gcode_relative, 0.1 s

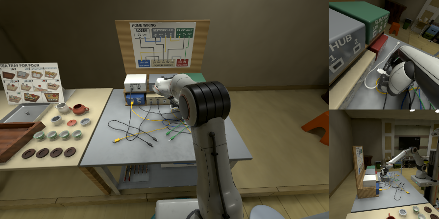R 741 26 31, 32 5 -95, 8 -100 -3, 3, tips 25 50 155, 26 84 157, 9 65 89, -14 62 79, -31 60 72. Base. Head -2 42. Camera 26 154 651, 74 -3 -67, -3 -100 0

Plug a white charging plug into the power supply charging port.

G91 G1 X4.9 Y0.5 Z0.6 A0.3 B-0.1 C0.1 S0.0
